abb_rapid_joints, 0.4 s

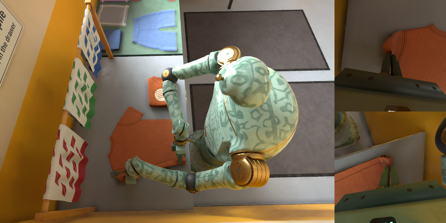R joints 70 9 -102 110 -148 60 -88, 293 141 838, -1 59 -81, -1 81 59, 5. L joints 35 5 -11 95 48 -129 56, 565 223 861, 34 7 -94, 2 -100 -7, 4. Torso joints 312. Base. Camera 353 328 1896, 1 -41 -91, -100 0 -1
T_ROB_R: MoveAbsJ [70.2,9.3,-101.5,110.2,-147.9,59.7,-88.1], vmax, fine, tool0;
T_ROB_R: g_MoveTo 4.9;
T_ROB_L: MoveAbsJ [35.4,4.5,-10.7,95.4,48.0,-128.7,56.5], vmax, fine, tool0;
T_ROB_L: g_MoveTo 4.3;
Set_torso [311.6];
Set_base [0.0,0.0,0.0];

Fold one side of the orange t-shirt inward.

T_ROB_R: MoveAbsJ [68.9,12.9,-100.9,112.9,-149.0,56.8,-87.9], vmax, fine, tool0;
T_ROB_R: g_MoveTo 6.8;
T_ROB_L: MoveAbsJ [39.1,-3.3,-16.1,93.9,41.0,-138.9,63.1], vmax, fine, tool0;
T_ROB_L: g_MoveTo 6.4;
